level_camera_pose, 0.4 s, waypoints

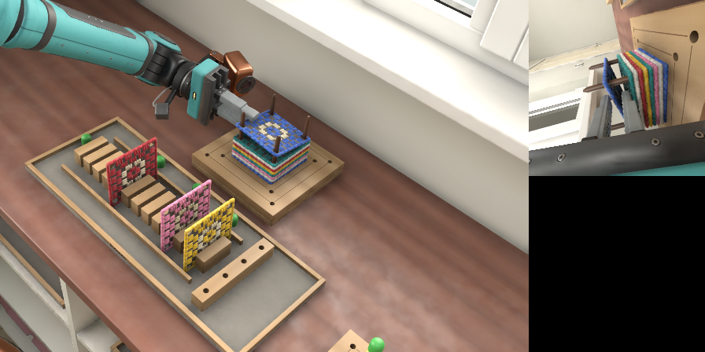R 52 696 851, 82 11 -56, -8 99 7, 16. Camera 1593, 8 70 71, 99 -11 0
R513674463582511444492599507016

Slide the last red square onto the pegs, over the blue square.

R507669468582515445490599511016
